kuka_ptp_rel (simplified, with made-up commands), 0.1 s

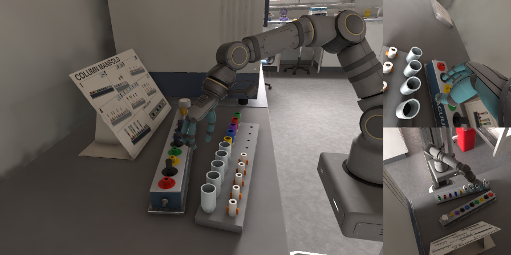R joints -136 -34 -107 92 -21 43 -19, 531 155 125, 1 0 -100, 70 71 1, 35, tips 12 16 104, 20 63 105, 5 64 105. Torso joints 459. Base. Camera 431 689 431, 19 -87 -44, -98 -20 -4

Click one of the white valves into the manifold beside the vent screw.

PTP_REL {A1 10.56, A2 2.38, A3 7.71, A4 5.88, A5 2.56, A6 -2.15, A7 -0.50}
GRIP(37.0)
